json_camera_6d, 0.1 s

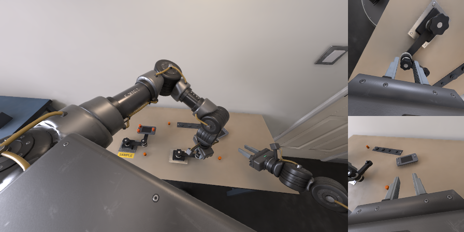R 370 175 614, -34 -23 91, 91 -33 25, 34. L 137 201 627, 0 63 78, -34 -73 59, 38. Head 25 52. Camera 701, 0 -62 -78
{"right": {"position": [0.370, 0.175, 0.614], "rotation": [-0.248, -0.915, -0.319, 0.908, -0.335, 0.254], "gripper": 0.034}, "left": {"position": [0.137, 0.201, 0.627], "rotation": [-0.940, 0.264, -0.217, -0.342, -0.730, 0.592], "gripper": 0.038}, "head": [0.440, 0.900]}

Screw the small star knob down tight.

{"right": {"position": [0.370, 0.175, 0.614], "rotation": [-0.248, -0.915, -0.319, 0.908, -0.335, 0.254], "gripper": 0.034}, "left": {"position": [0.137, 0.200, 0.626], "rotation": [-0.940, 0.263, -0.217, -0.341, -0.730, 0.592], "gripper": 0.023}, "head": [0.440, 0.900]}
